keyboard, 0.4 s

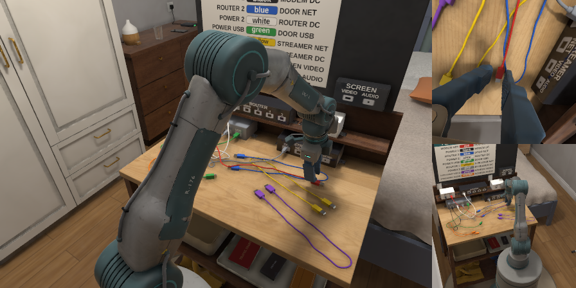R 286 597 705, 15 98 13, 55 -20 81, 23. Base. Camera 645, -3 56 83, 100 5 0

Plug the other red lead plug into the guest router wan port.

> d28 f3 s10 i1 l2
